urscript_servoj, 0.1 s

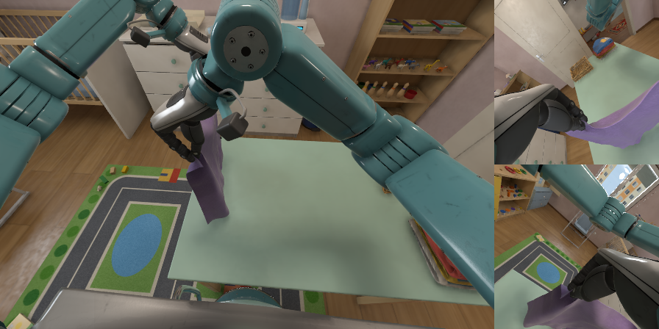R joints 79 -2 -57 103 71 -89 9, 351 130 1111, 0 0 -100, 10 100 0, 0, tips 7 40 124, 18 44 123, 4 53 127. L joints 90 28 -61 68 98 -84 -39, 576 132 1110, 0 0 -100, -22 98 0, 0, tips 13 -42 125, 24 -47 125, 4 -52 127. Torso joints 326. Base. Camera 136 6 1374, 61 5 -79, 9 -100 0
servoj([1.3796, -0.0291, -0.9996, 1.8040, 1.2388, -1.5495, 0.1638]) # right
rq_move(255) # right
set_thumb([0.007, 0.040, 0.124]) # right
set_index([0.018, 0.044, 0.123]) # right
set_middle([0.004, 0.053, 0.127]) # right
servoj([1.5736, 0.4971, -1.0580, 1.1829, 1.7101, -1.4598, -0.6824]) # left
rq_move(255) # left
set_thumb([0.013, -0.042, 0.125]) # left
set_index([0.024, -0.047, 0.125]) # left
set_middle([0.004, -0.052, 0.127]) # left
set_torso([0.326])
set_base([0.000, 0.000, 0.0000])

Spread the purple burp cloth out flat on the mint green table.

servoj([1.3711, -0.0203, -1.0022, 1.8167, 1.2357, -1.5480, 0.1652]) # right
set_thumb([0.017, 0.062, 0.117]) # right
set_index([0.019, 0.035, 0.119]) # right
set_middle([0.005, 0.044, 0.122]) # right
servoj([1.5683, 0.4933, -1.0596, 1.1837, 1.7062, -1.4540, -0.6818]) # left
set_thumb([0.017, -0.066, 0.116]) # left
set_index([0.020, -0.034, 0.118]) # left
set_middle([0.005, -0.041, 0.122]) # left
